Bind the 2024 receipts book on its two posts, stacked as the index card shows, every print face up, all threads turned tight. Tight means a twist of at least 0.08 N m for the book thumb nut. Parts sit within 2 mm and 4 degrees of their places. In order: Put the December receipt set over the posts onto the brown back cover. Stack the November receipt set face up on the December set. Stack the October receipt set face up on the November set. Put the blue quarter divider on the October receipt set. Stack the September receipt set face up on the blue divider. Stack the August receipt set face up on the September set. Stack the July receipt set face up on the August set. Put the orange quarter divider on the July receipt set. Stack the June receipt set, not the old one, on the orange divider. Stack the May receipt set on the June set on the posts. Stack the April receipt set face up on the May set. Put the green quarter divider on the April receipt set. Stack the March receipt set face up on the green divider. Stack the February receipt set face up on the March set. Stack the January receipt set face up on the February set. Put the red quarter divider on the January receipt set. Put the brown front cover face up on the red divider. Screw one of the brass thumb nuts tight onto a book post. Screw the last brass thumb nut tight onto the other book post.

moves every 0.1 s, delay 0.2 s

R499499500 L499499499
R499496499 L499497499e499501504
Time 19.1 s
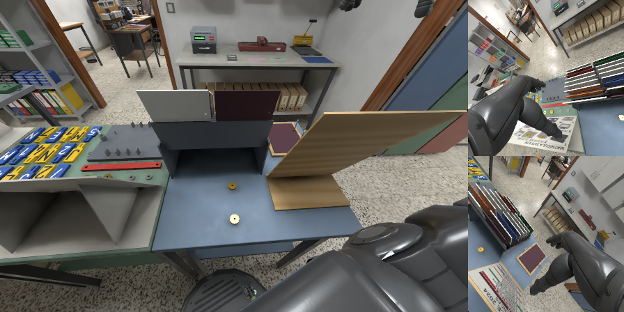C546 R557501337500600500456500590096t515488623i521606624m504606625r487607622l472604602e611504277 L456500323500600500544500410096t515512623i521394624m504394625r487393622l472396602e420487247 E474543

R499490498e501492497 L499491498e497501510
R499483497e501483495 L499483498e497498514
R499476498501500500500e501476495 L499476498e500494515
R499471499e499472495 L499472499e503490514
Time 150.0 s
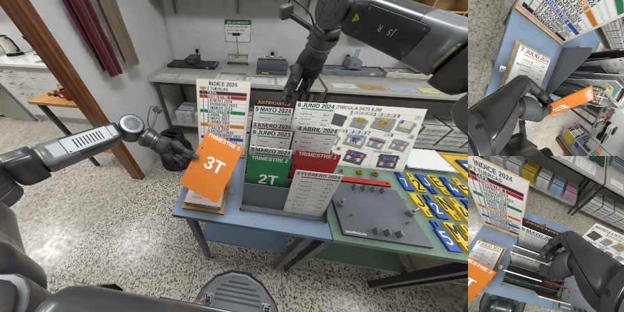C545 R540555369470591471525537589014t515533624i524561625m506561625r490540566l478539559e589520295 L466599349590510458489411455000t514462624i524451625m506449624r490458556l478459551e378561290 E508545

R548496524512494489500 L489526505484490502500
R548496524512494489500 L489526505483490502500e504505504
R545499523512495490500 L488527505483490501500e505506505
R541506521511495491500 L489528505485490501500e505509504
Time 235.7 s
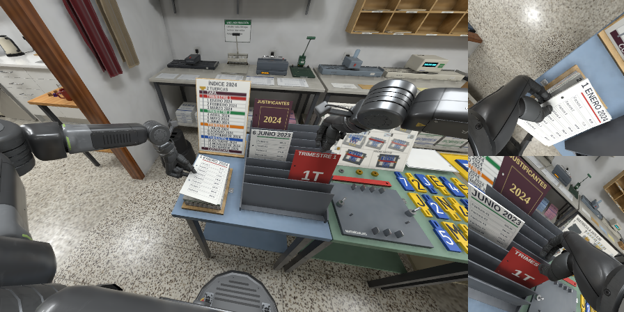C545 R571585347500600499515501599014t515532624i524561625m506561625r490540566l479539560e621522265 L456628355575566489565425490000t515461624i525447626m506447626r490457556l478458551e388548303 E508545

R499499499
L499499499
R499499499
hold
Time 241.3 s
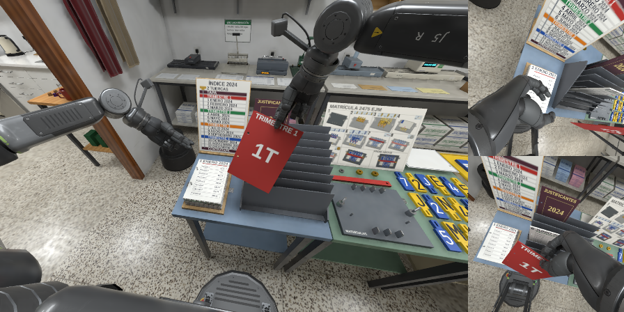C545 R526560344460585465527548584000t515541624i524553625m508553625r490542556l478542551e597511285 L461586353586537464506423436033t515477624i524429625m506429625r490459566l478460559e377547288 E508545

R466501508493504508500e473508518 L516477497509513491500
R478500504495503505500 L515480497508511492500
R491500501 L513484497506509494500
L509488498504506496500
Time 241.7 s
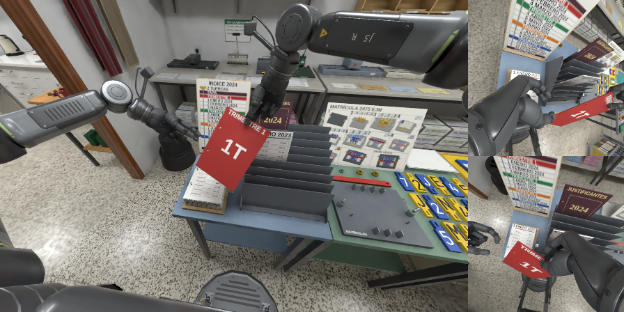C545 R509561347449574457525561575000t515541624i524553625m508553625r490542556l478542551e584514294 L467578352583531454486432428033t515477624i524429625m506429625r490459566l478460559e379548291 E508545

R502499499501500501500
hold
hold
hold
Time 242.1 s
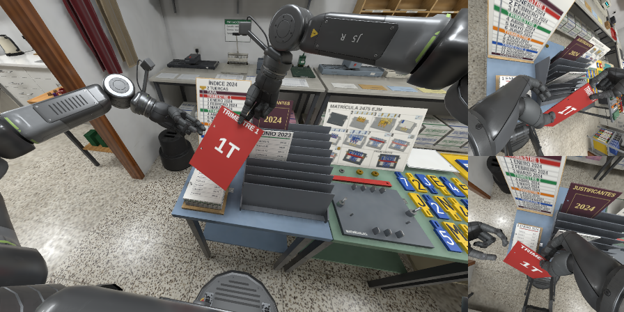C545 R505561348446571455525564573000t515541624i524553625m507553625r490542556l478542551e582515295 L470572352580529447473439425033t515477624i524429625m506429625r490459566l478460559e380548293 E508545

hold
hold
R502498498
hold
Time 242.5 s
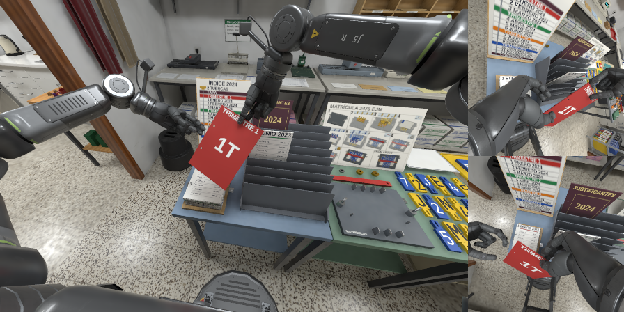C545 R505561349446571456525564573000t515541624i524553625m507553625r490542556l478542551e582515295 L470572352580529447473439425033t515477624i524429625m506429625r490459566l478460559e380548293 E508545

hold
hold
L507501495498500500500t500497500i500503500m500502500e502496502
L514503492496500500500t500495500i500505500m500504500
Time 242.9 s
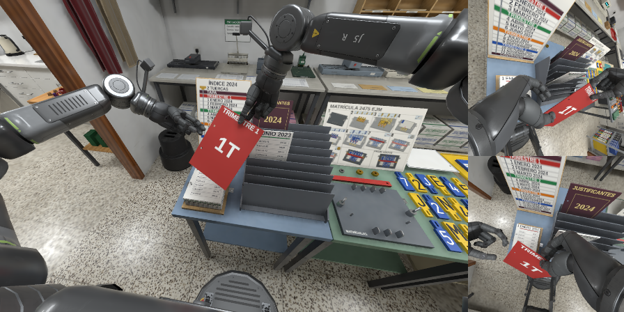C545 R505561348446571456524564573000t515541624i524553625m507553625r490542556l478542551e582515295 L470572352580529447473439425033t515477624i524429625m506429625r490459566l478460559e380548293 E508545

R502499499 L517504490496500500500i500505500m500504500
L515504490497499500500t500496500i500505500m500504500
L512503491t500496500i500505500m500504500
L510502493t500496500i500505500m500504500
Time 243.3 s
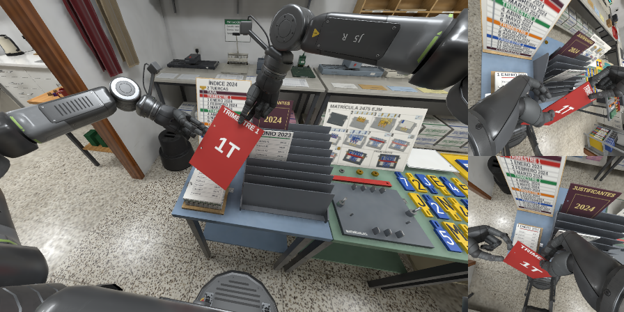C545 R505561348446571456524564573000t515541624i524553625m507553625r490542556l478542551e582515295 L475573349580526446473436428024t515473624i524434625m506433625r490459566l478460559e381547294 E508545

L507501495t500496500i500505500m500504500
L504500497t500496500i500505500m500504500
Rt503519492m498489494r500501500 L502499498t500496500i500506500m500504500
Lt500496500i500506500m500504500
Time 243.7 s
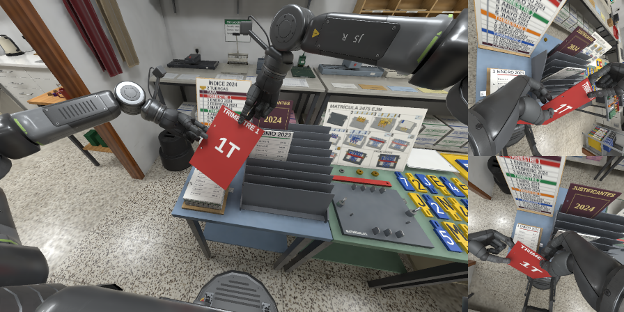C545 R505561349446571456525564573000t515541624i524553625m507553625r490542556l478542551e582515295 L478574347581526447473435429015t515469624i524439626m506437625r490459566l478460559e381547295 E508545

Lt500496500i500506500m500504500
Lt500496500i500505499m500504500
Lt500496500m500504500
Lm500505500
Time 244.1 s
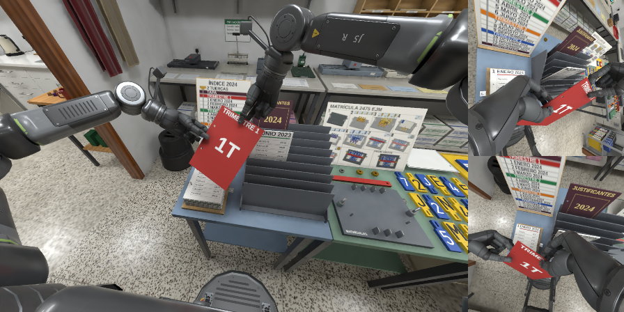C545 R505561349446571456524564573000t516541624i524553625m508552625r490543556l478542551e582515295 L478574347581526447473435429003t515463624i524447626m506443625r490459566l478460559e381547295 E508545

Lt499500500i499501500m500505500
L502498498t500495498i499503499m500500499
Lt501488496i498506498m500502498r500500498l501500498
Lt502482493i498509496m500504496r500500497
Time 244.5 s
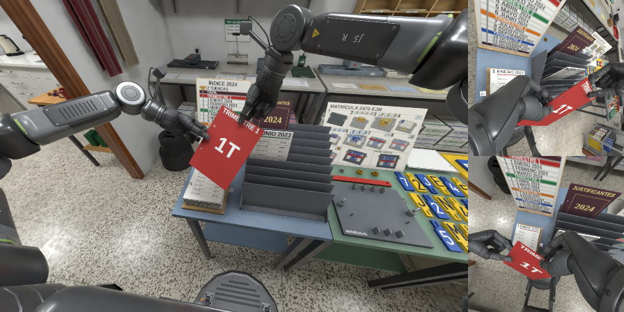C545 R505561348446571456524564573000t516541624i524553625m508552625r490543556l478542551e582515295 L478574347581526447473435429000t515463625i524447626m506448626r490459566l478460559e381547295 E508545

Lm499506497l501500497
Li497510496m499506497r500500497
Lr500500497l501500498
R500500498t501510496i499496498m499495497 Ll500500498
Rt499500500i500499500m500499500 L500500498r500500497l500500498
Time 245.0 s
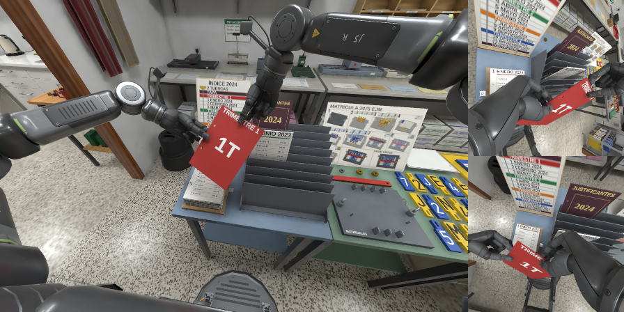C545 R505561349446571456524564573000t516541624i524553625m508552625r490543556l478542551e582515295 L479574347581526447474435429000t515460624i524448625m506447624r490459562l479460556e381547295 E508545

R500501498t500499500i500501500m500501500 L500501497
R500500497t500499500i500502500m500502500 L499502496r500499497l500499498
R502498499t500499500i500503500m500502500 L497504495
R505494501t500498500i500503500m500503500 L495506494
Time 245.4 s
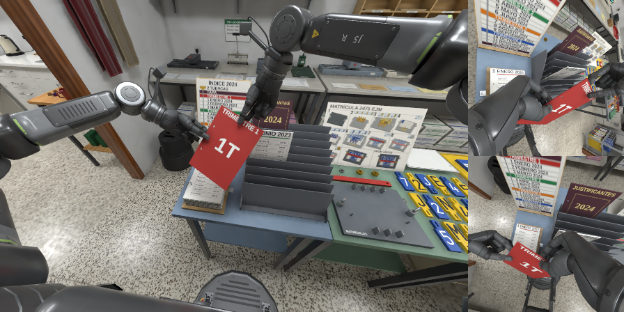C545 R505561348446571456524564573000t515539624i524554625m508553625r490543556l478542551e582515295 L478575347581526447473435429000t515460624i524448626m506447624r490460559l479460554e381547294 E508545

R507491504t500494500i500505500m500507500r500498503l500499503 L492510493499500500500r500499499l500499499
R509489505t500495500m499506500r500497504 L489517492497499500500
R510489507501500499500i500504500r500498506l501498506 L487523494493496500500
R511490510502499498500l501499503 L487525500489493501500r499499499
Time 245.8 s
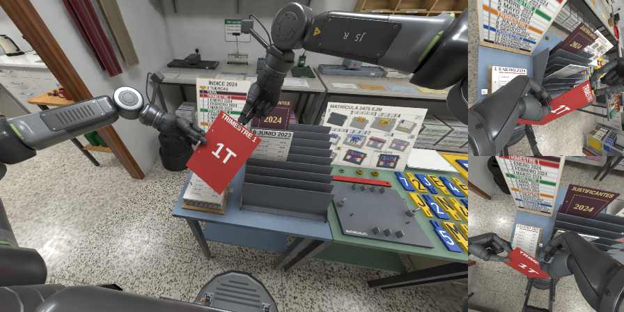C545 R506560349446571456525564573006t515536624i524558625m508557625r490543557l478541551e582515295 L476577345581526447474435429000t515460624i523448626m506447624r490459557l478459552e379549292 E508545

R511492513504498496500t500499500 L487526505485491501500
R512495515506497495500r500500502l500500502 L488527506484491501500
R513496517507497494500r500500502 L489528506483490502500e501503502
R514497517507496494500r500500502 L489526506483490502500
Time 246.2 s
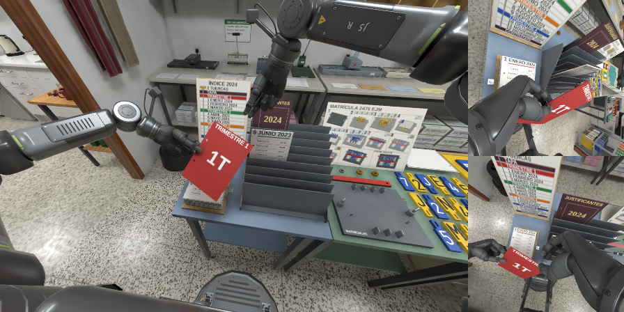C545 R510556354448574457525561575014t515533624i524561625m507561625r490541562l479540556e581514296 L471587345585519450480425437000t515460624i523448626m506447624r490458556l478459551e377552290 E508545

R514496517507496493500r500500502l500500502 L489526506483490502500
R513497517507497493500 L488527505483490501500
R512496517508497494500 L488527505483490501500
R512497517508496494500r500500501l501500501 L488526505484490502500
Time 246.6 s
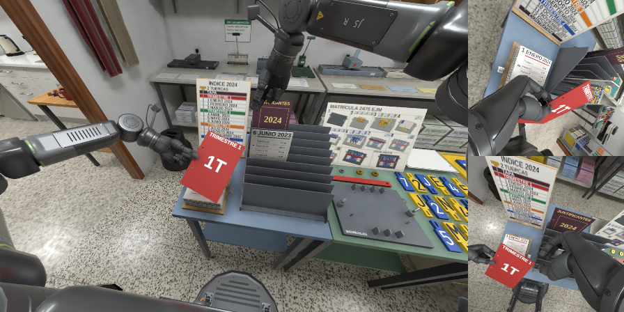C545 R515556361457582462526552581014t515532624i524561625m507561625r490540565l478539558e578514296 L466599348591510459489412455000t515460624i523448626m506447624r489457556l478459551e378554291 E508545

R513497517508496494500 L489526505484490502500
R514497518507497493500 L489526506483490502500
R514497518507497493500 L489526506484491501500
R513497517508496494500 L489525505484491502500e505513504
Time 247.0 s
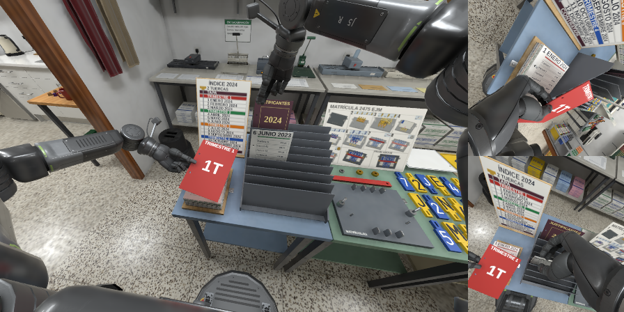C545 R520555369467589469526541588014t515532624i524561625m507561625r490540566l479539560e575514297 L461610351596503471496403475000t515460624i523448626m506447624r489457556l478459551e379558292 E508545

R512497517508496494500 L492524503488492503500e504514503
R513497517508497494500 L496522501493495506500e504510503
R513498517507497493500 L499518500498498508500
R514497517507496493500 L500513500500499509500
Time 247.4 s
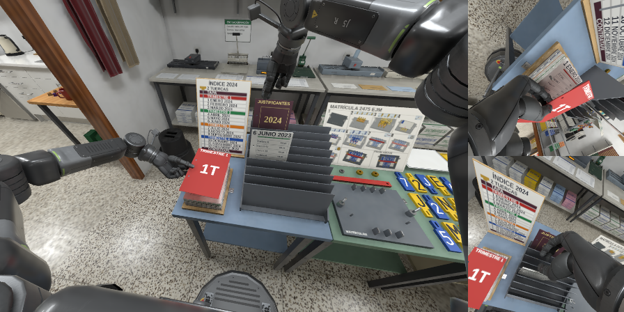C545 R526555377476594477524529593014t515532624i524561625m507561625r490540566l479539560e572514298 L457621354599501483500400497000t515460624i523448625m506447624r489457556l478459551e381562294 E508545

R513498517507496494500 L501508499502500511500
R513497517508496494500 L501502499502500514500
R513497517508497494500 L502497499503500517500i498510496m500505498l500500499
R513497516508497494500 L502496498503500519500
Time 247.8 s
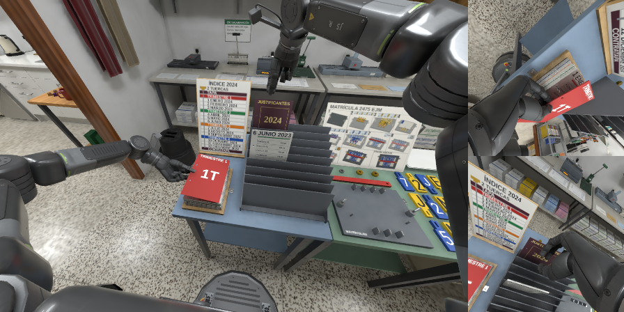C545 R531554385486598485522518596014t515532624i524561625m507561625r490540566l479539560e570516299 L456628355598513485513401498000t515460624i523448625m506447624r489457556l478458551e382563295 E508545

R513501515507497494500 L503496498503500519500
R511506514506497494500 L503496499503500519500
R509511511505497496500 L503496499503500519500t501486495
R506515507504498497500 L502496499503500519500e512481511
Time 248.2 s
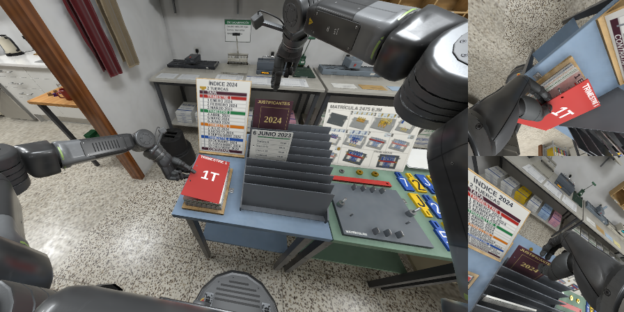C545 R536554393495600495518506598014t515532624i524561625m507561625r490540566l479539560e568517300 L456628355592537486537407495000t515459624i525448626m506447625r489457556l478458551e383556297 E508545

R504515502 L502497499503500517500
R502513499e501501500 L502497499502500514500
R501508498 L502498498501500509500
hold
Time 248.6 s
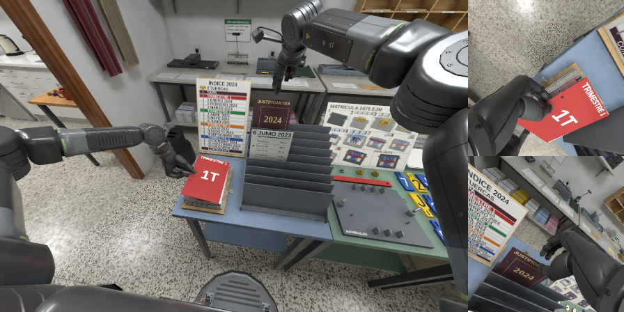C545 R539559397500600500515500599014t515532624i524561625m507561625r490540566l479539560e569520301 L456628355579560488559420491000t515460624i525448626m506447625r489457556l478458551e387549301 E508545

Lt502486495i496512495
hold
hold
R502504502497500501500 L501500499501499501500
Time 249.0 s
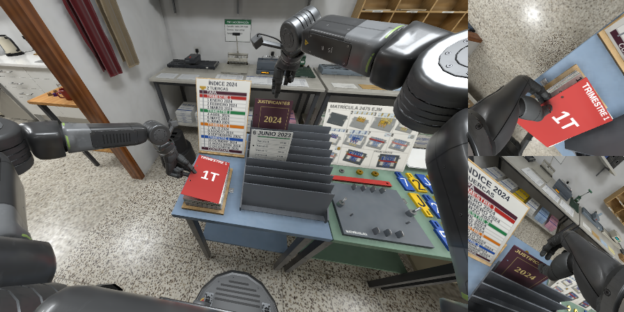C545 R539562397500600500515500599014t515532624i524561625m507561625r490540566l479539560e569519301 L456628355575565488565424490000t515460624i525447626m506447625r489457556l478458551e388547302 E508545

R502509505493500501500 L500502498501498501500
R501512506492500501500 L500503498
R500511504493500501500 L500503499500499500500
R501510499496500501500 L500503499
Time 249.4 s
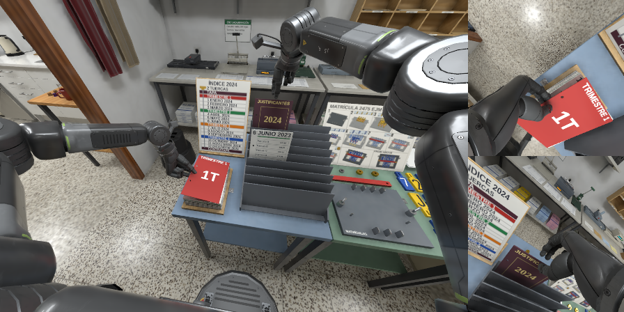C545 R539563398499600497515503599014t515532624i524561625m507561625r490540566l479539560e566523303 L456628355575566489565425491000t515460624i524447626m506447625r489457556l478458551e388547302 E508545

R501509496 L501503499
R503507495e510504501 L501503498
R502507495500500500500 L501503498
R501505496 L501502499
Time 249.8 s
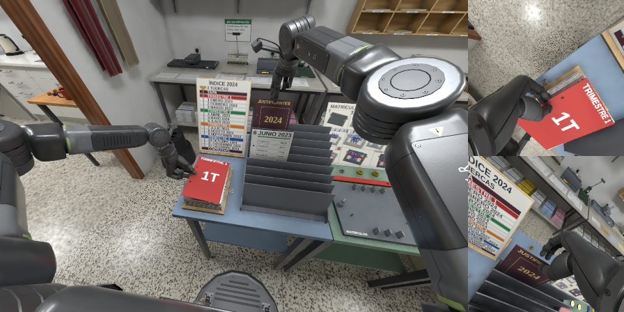C545 R539568399498599488515512598014t515532624i524561625m507561625r490540566l479539560e561528305 L456630354575565490564424492000t515460624i524447626m506447625r489457556l478458551e389548302 E508545

hold
hold
hold
R501499498498500500500t500505500i500496500m499495500 Lt501492498i498507498m500502499
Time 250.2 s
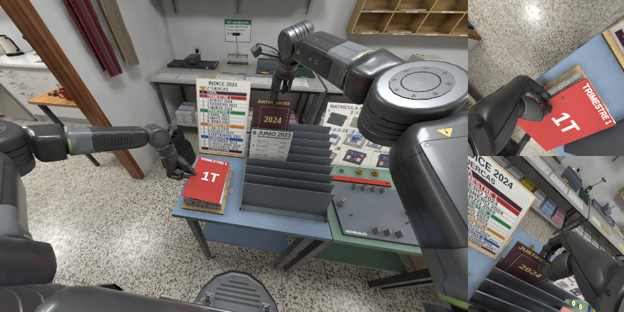C545 R539571398498599488515512598014t515532624i524561625m507561625r490540566l479539560e563529306 L456631355575565490565424492000t515460624i524447626m506447625r489457556l478458551e388548303 E508545

R501499497496500501500 L500500499t500499500i500501500m500499500
R500499497496500501500t500505500m500495500 Lt500501500i500499500
R500499496496500501500t500505500i500496500m500495500 L499500499t500501500i500499500m500498500
R500498494498500500500t500504500i500496500m500495500 L498499499t500501500i500497500m500497500
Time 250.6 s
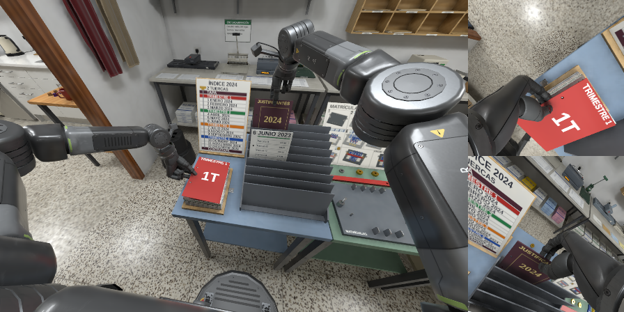C545 R539570398498599486515514598008t515536624i524559625m506558625r490540566l479539560e561529306 L456631355575565490565424492000t515462624i524446627m506447625r489457556l478458551e388548303 E508545

R500497489501500500500t500505500i500496500m500495500e523494497 L497498499t500502499m500496500
R501495487503500499500t500500499i499496500m500500499 L495497499t501508499i501486500m500489500r500500503l501501503
R501493487504500500500t500503499i499499500m500498499 L494496499t501515499i500483499m500482500r500501504
R500483491503500500500t501511496i499497498m500494497r500500499l500500499 L491495500t501512500i501479498m500482500r500502507l501502506
